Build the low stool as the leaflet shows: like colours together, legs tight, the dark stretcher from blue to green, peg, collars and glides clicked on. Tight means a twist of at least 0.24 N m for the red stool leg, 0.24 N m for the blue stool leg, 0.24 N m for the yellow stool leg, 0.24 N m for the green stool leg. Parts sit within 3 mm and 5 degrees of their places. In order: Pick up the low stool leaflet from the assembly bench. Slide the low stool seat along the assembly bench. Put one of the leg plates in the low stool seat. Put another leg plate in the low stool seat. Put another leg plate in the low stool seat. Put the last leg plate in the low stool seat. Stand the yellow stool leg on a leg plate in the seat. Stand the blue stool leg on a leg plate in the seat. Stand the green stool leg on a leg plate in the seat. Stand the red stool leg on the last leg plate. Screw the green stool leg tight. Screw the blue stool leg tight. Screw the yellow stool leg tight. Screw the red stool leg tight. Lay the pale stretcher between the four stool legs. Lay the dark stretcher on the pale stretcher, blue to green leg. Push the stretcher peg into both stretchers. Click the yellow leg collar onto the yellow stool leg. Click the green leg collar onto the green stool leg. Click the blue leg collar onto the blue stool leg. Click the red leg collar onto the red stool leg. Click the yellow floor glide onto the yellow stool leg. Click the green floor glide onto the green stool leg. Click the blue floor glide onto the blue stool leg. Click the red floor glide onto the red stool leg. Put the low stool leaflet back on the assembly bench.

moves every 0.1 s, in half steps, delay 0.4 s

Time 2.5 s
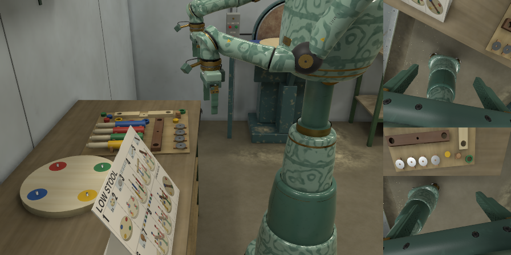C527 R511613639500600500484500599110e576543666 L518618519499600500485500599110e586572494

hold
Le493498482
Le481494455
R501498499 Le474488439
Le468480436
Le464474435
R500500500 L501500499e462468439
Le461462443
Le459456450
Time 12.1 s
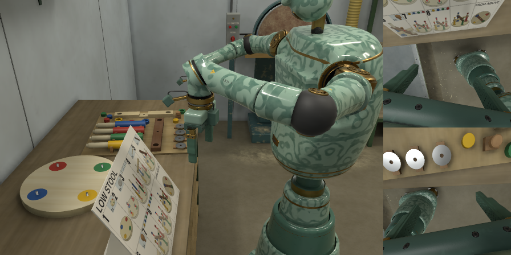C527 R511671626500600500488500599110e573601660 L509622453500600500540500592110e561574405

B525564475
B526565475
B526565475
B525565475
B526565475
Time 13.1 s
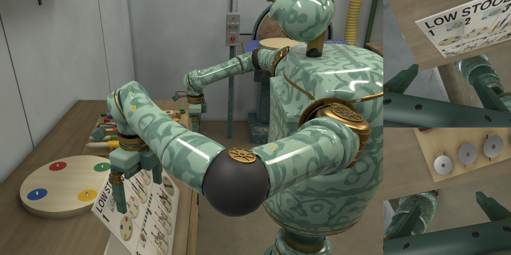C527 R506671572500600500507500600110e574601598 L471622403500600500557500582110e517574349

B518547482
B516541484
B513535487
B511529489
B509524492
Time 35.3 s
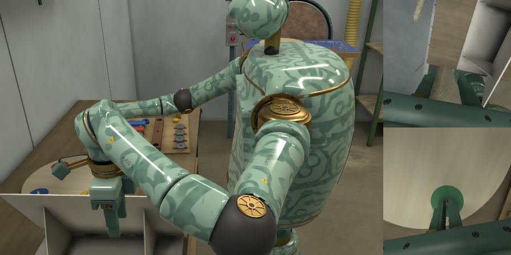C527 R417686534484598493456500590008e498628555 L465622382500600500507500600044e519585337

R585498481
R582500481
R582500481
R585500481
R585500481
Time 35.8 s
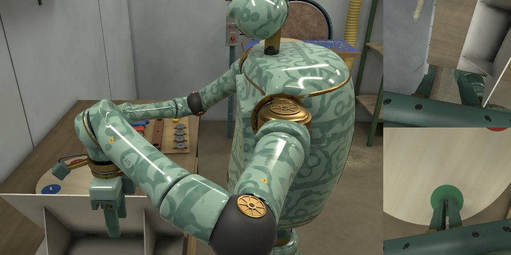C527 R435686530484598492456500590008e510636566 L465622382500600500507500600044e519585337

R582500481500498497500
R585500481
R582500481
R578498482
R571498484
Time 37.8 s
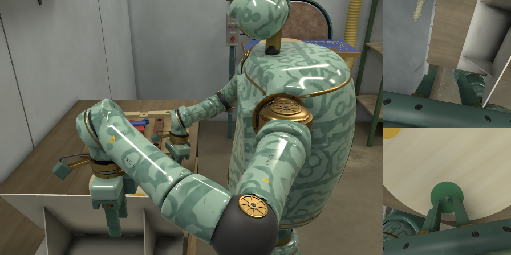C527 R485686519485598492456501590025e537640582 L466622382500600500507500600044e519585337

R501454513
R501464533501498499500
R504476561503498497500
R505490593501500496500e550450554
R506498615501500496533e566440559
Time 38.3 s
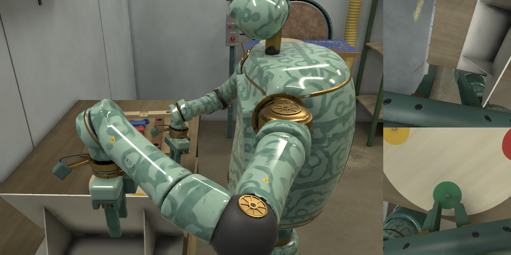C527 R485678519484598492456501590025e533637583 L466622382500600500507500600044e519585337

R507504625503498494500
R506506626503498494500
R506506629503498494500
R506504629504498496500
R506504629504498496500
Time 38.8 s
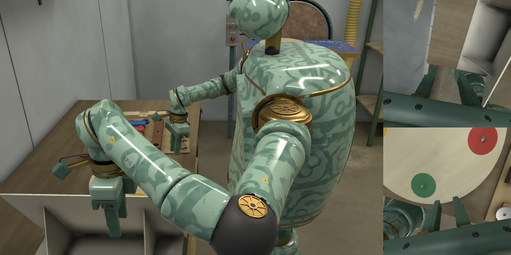C527 R486673539487599493455500589027e542624595 L466622382500600500507500600044e519585337

R504506627504498496500
R506506626503498494500
R506506626503498494500
R506506626504498496500
R507504625504498496500
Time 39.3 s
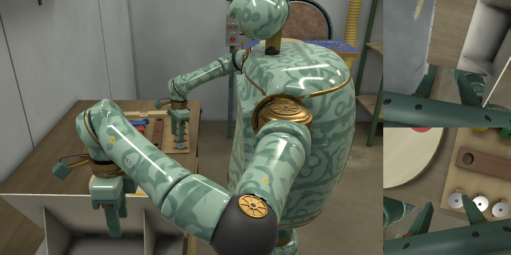C527 R487675571492600495453501588058e555601606 L466622382500600500507500600044e519585337

R506504620504498496500
R505506596504498496500
R505506568
R502502537503500497500
R501500513
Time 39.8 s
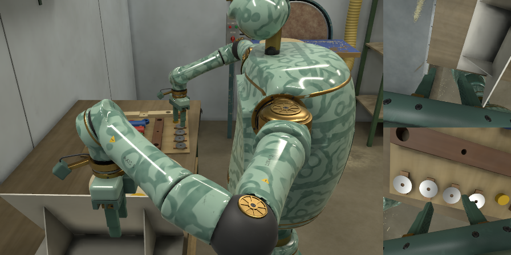C527 R489677609498600498452501588058e557593607 L466622382500600500507500600044e519585337

hold
hold
hold
R497524500
R494548500501500501500
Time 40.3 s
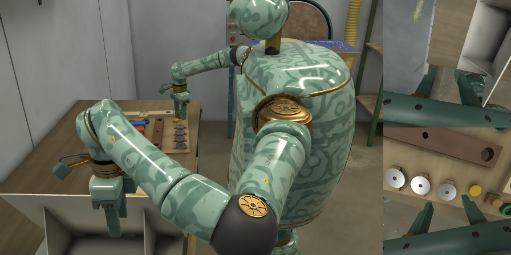C527 R490678626500600499451501587058e555599606 L466622382500600500507500600044e519585337

R496552499
R499542499
R501530499
R501518499
R501508501
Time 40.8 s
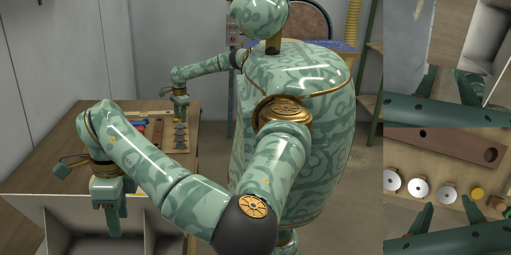C527 R489683625500600500451500587058e554604605 L466622382500600500507500600044e519585337

R500504500500500500460
R500500500500500500460
R500498500500500500460
R500498500500500500490
R500496500500500500490
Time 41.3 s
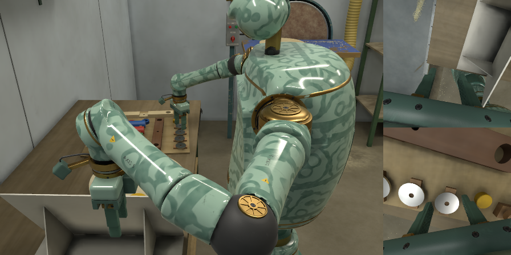C527 R489691625500600500451500587058e553609604 L466622382500600500507500600044e519585337

R501486499500500500490
R501472499
R500460500
R499456496
R492460480
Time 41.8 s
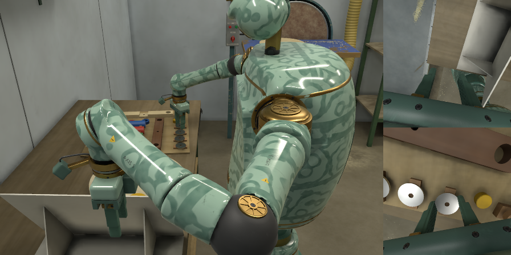C527 R489691625500600500451500587042e553609604 L466622382500600500507500600044e519585337

R481470460500498500500
R465482430500496500500
R454492408499494499500
R446498393500494500500
R443500388499494501500
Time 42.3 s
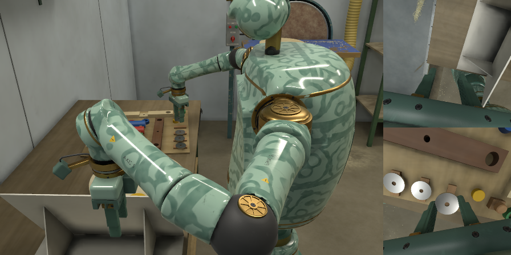C527 R487680622500600500451500587042e554602606 L466622382500600500507500600044e519585337

R446502388
R445504386500496500500
R443502388500494500500
R442502386499494501500
R443502388499494501500
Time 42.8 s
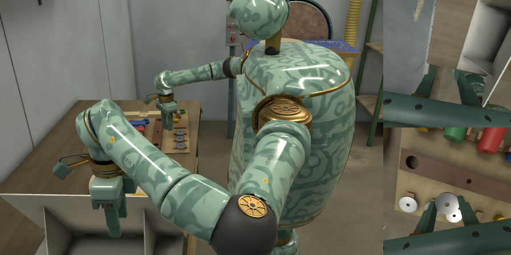C527 R474679596500600500447500585042e547611602 L466622382500600500507500600044e519585337

R446504391500494500500e428540439
R450506398500494500500
R457508410
R469508437499498501500
R485508467
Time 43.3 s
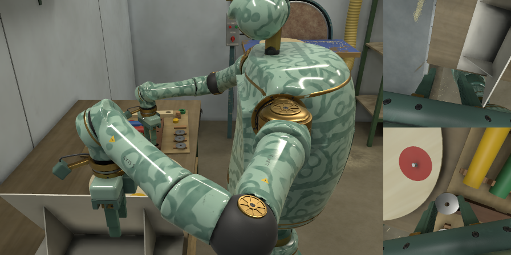C527 R458679565500600500442500582042e529624591 L466622382500600500507500600044e519585337

R494504486
R499502496500498500500
hold
R501498501500500500500
R501498501
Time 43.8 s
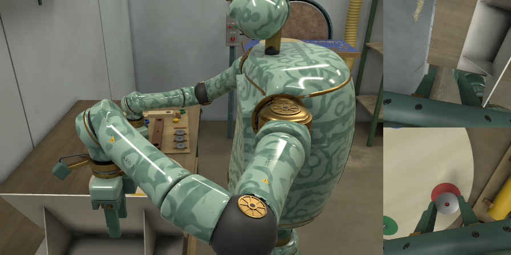C527 R449682547500600500440500580042e516630578 L465622382500600500507500600044e519585337

R503504500
R503508500
R503510500
R503510500
R501510501
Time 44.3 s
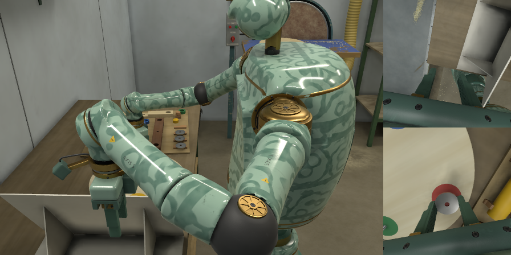C527 R449682547500600500440500580042e515630577 L466622382500600500507500600044e519585337

R501510501
R500510500
R500496500
hold
hold
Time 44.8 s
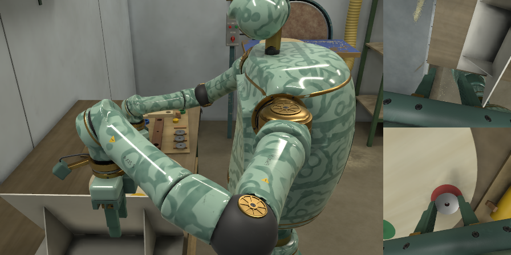C527 R449685547500600500440500580042e516631577 L466622382500600500507500600044e519585337

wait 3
R501500501
R501504501
R501508501
R501508501
R501508501
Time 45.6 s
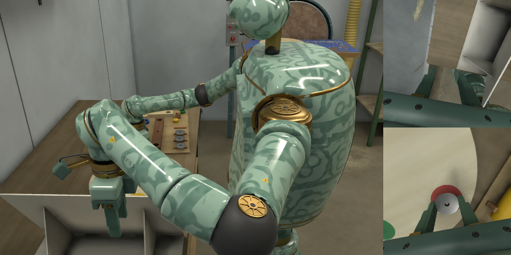C527 R449685547500600500440500580042e516631577 L466622382500600500507500600044e519585337

R501508501
R501508501
R500498500
hold
hold
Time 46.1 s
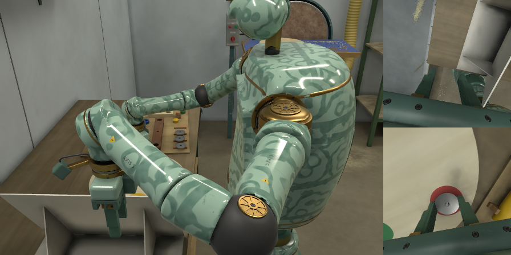C527 R449687547500600500440500580042e516632576 L466622382500600500507500600044e519585337

R503500500
hold
hold
R501500501500500500515
hold
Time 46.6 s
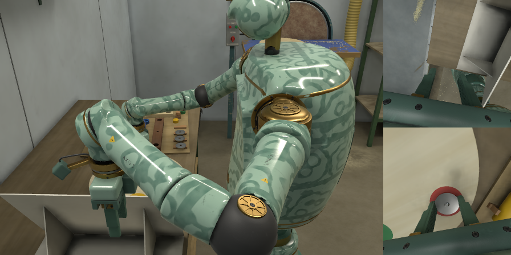C527 R449687547500600500440500580042e516632576 L465622382500600500507500600044e519585337

hold
R501486499
R500466500
R507460513500498500500
R520468528500492500500
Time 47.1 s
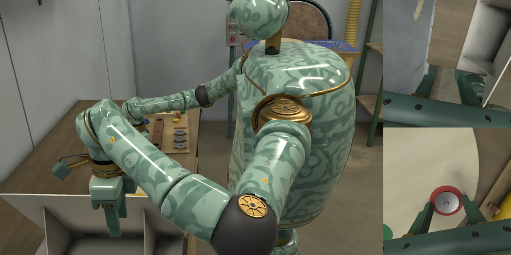C527 R450687547500600500440500580057e516632576 L466622382500600500507500600044e519585337

R535476553500486500500
R550486577500480500505
R560494593500476500500
R564498600500474497500
R566498601500472497500
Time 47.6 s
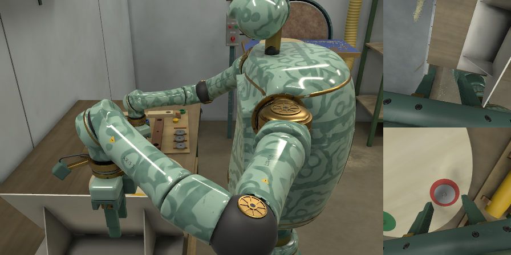C527 R452680550499600500438500578057e518628581 L465622382500600500507500600044e519585337

R566498601500472500500e577460545
R564498600500474500500
R564498600500474500500
R563498598501474499500
R560500593501474499500
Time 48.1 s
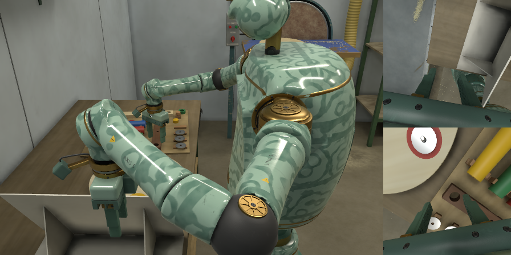C527 R467678575500600500421500562062e537620596 L466622382500600500507500600044e519585337

R547498574500480500500
R533498551500486500500
R518498527500492500500
R507498510
hold
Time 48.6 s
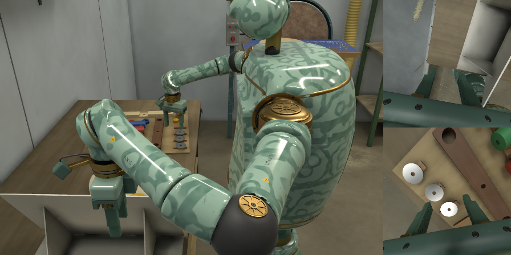C527 R485678602500600500409500541062e554603605 L466622382500600500507500600044e519585337

hold
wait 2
R501500499
R501502499
R501502499
hold
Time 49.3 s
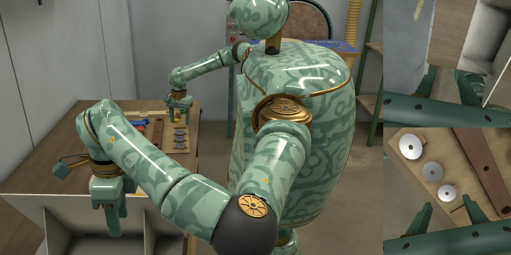C527 R489678609500600500406500534062e557596607 L466622382500600500507500600044e519585337

hold
R500520500500500500494
R499542501
R499546501503500500500
R499536501
R500524500
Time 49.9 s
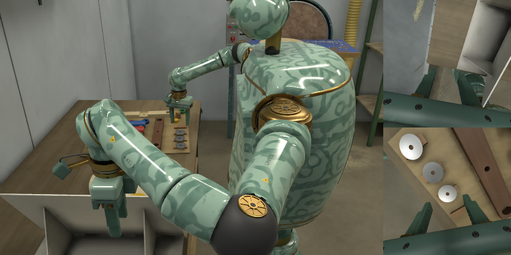C527 R489678609500600500406500534062e557596607 L466622382500600500507500600044e519585337

R500516500
hold
R500502500
hold
R501500499
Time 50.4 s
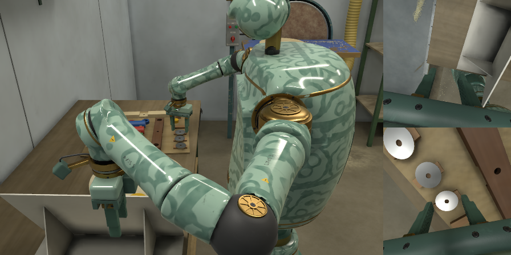C527 R489688609500600501406500534056e556605605 L466622382500600500507500600044e519585337

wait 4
R500502500
R500506500
R500508500
R500500500
hold
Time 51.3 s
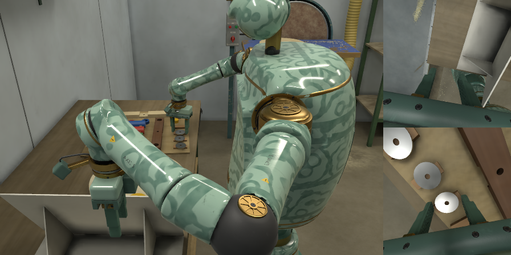C527 R489690609500600501406500534056e556606605 L466622382500600500507500600044e519585337

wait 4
R501498501
R501498501499500501460
R500498500499500501460
R501498499500500500460
R501498499500500500490
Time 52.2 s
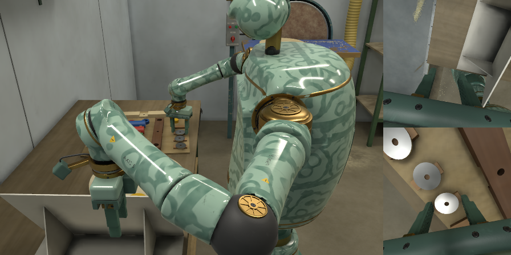C527 R489690609500600501406500534056e555607604 L466622382500600500507500600044e519585337

R500496500500500500490
R500486500500500500490
R500472500
R501460499
R501456496
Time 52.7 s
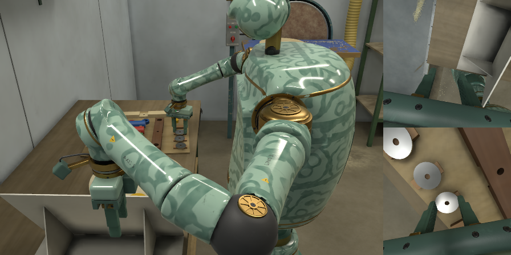C527 R489690609500600500406500534042e556606605 L466622382500600500507500600044e519585337

R500460477
R498470455
R495484421499498499500
R494492394
R493498378500498500500
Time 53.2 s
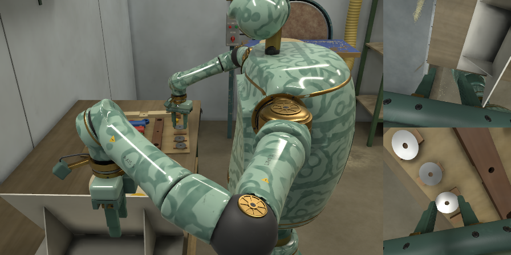C527 R489682608500600501406499534042e556599606 L466622382500600500507500600044e519585337

R493504373
R493506370497498500500
R493504370497496500500
R493504373
R494504371499498499500
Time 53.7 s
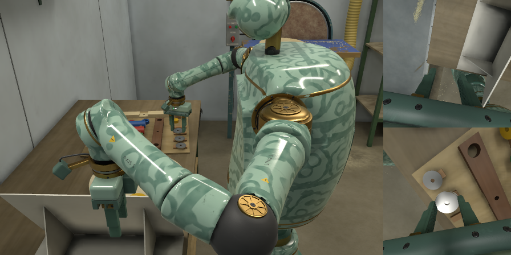C527 R488678585500600501406500533042e555603605 L466622382500600500507500600044e519585337

R494504371499498499500
R493504373e431562436
R493506384500498500500e437554433
R495508398e444542437
R498510429
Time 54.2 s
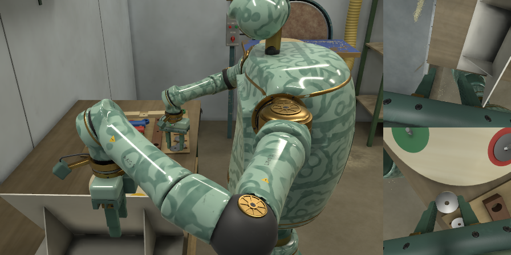C527 R486679550500600500405500531042e542623596 L466622382500600500507500600044e519585337

R499510462497500500500
R499506484
hold
hold
hold
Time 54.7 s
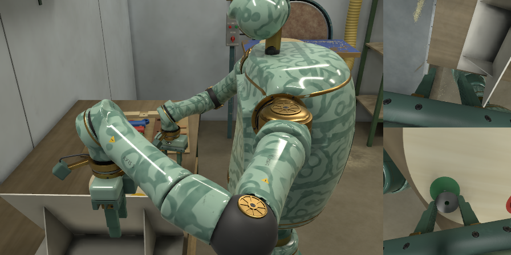C527 R484681522500600500404500530042e526636579 L466622382500600500507500600044e519585337

hold
hold
R501498501
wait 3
R500502500
R499506499
R499508499
R500510500
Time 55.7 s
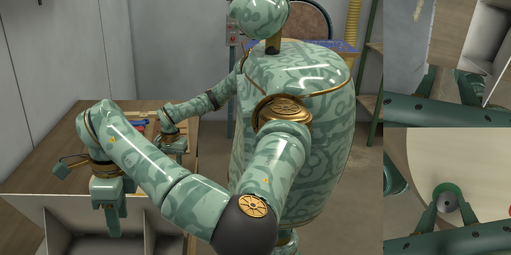C527 R484682519500600499404500530042e525637578 L466622382500600500507500600044e519585337

R500510500
R500508500
R501508501
R501510501
R500510500
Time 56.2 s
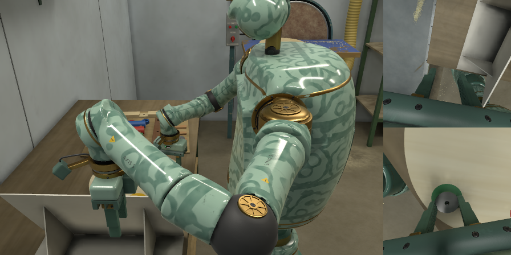C527 R483684519500600499404501530042e526638578 L466622382500600500507500600044e519585337

R500510500
R500506500
R500498500
hold
hold
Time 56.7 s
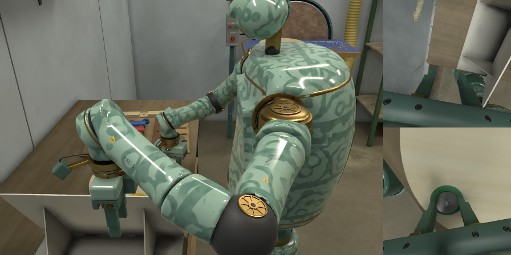C527 R483687519500600499405501530042e527639577 L466622382500600500507500600044e519585337

hold
hold
hold
R503500500500500500515
hold
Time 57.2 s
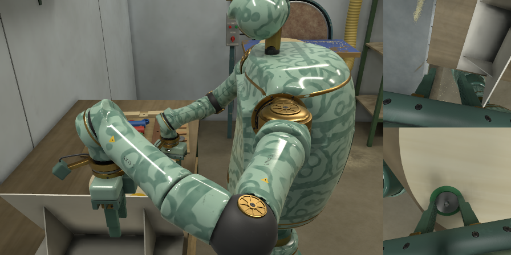C527 R483687519500600499404501530042e527639577 L466622382500600500507500600044e519585337

hold
hold
R500492500
R500474500
R501462507
R501464527501506501500
